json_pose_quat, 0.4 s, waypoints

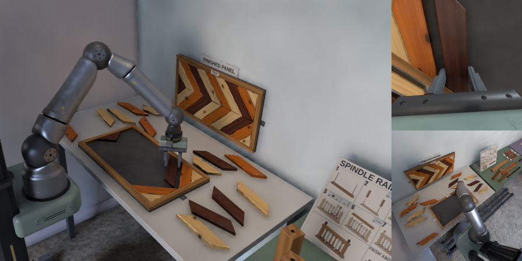R 512 -150 18, 0 0 -100, -69 72 0, 43. Base. Camera -322 -1102 888, 62 62 -49, 73 -68 6
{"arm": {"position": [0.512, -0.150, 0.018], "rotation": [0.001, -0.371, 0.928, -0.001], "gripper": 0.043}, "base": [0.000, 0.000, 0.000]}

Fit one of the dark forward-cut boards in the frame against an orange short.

{"arm": {"gripper": 0.058}}
